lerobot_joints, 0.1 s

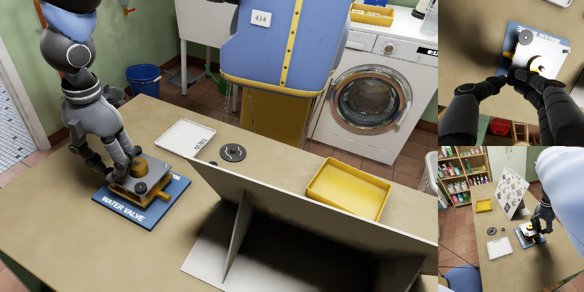R joints 117 37 -114 104 -78 19 60, 760 -208 95, -1 0 -100, -9 100 0, 14, tips 0 -19 176, 15 17 177, -15 17 178. Torso joints 581. Camera 1090 161 552, -71 -25 -66, -36 93 3
{"j1.pos": 116.8, "j2.pos": 36.6, "j3.pos": -113.8, "j4.pos": 104.4, "j5.pos": -78.0, "j6.pos": 18.9, "j7.pos": 60.4, "grip.pos": 9, "thumb_x.pos": 0.0, "thumb_y.pos": -19.3, "thumb_z.pos": 176.0, "index_x.pos": 15.2, "index_y.pos": 16.5, "index_z.pos": 177.0, "middle_x.pos": -15.2, "middle_y.pos": 16.9, "middle_z.pos": 177.7, "t1.pos": 581.1}

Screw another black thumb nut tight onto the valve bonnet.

{"j1.pos": 115.4, "j2.pos": 36.8, "j3.pos": -112.0, "j4.pos": 104.4, "j5.pos": -79.6, "j6.pos": 18.2, "j7.pos": 84.4, "grip.pos": 0, "thumb_x.pos": 0.0, "thumb_y.pos": -9.8, "thumb_z.pos": 172.5, "index_x.pos": 15.2, "index_y.pos": 10.3, "index_z.pos": 174.8, "middle_x.pos": -15.2, "middle_y.pos": 8.6, "middle_z.pos": 174.7, "t1.pos": 582.8}
